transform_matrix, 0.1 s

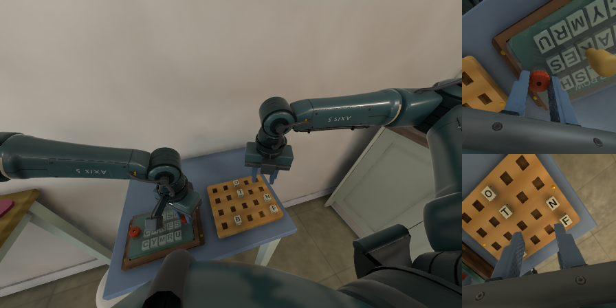R 367 -200 142, 7 -5 -100, -43 -90 1, 40. L 362 40 61, 0 0 -100, 67 75 0, 25. Base. Camera 111 -24 494, 72 -22 -65, -29 -96 0
right matrix: 0.900 -0.430 0.067 0.367 -0.428 -0.903 -0.045 -0.200 0.080 0.012 -0.997 0.142; gripper: 0.040
left matrix: -0.746 0.666 0.005 0.362 0.666 0.746 -0.001 0.040 -0.004 0.003 -1.000 0.061; gripper: 0.025
base: 0.000 0.000 0.000

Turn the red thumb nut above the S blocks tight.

right matrix: 0.900 -0.430 0.068 0.366 -0.428 -0.903 -0.045 -0.201 0.080 0.012 -0.997 0.142
left matrix: -0.321 0.947 0.001 0.361 0.947 0.321 0.009 0.040 0.008 0.004 -1.000 0.061; gripper: 0.000
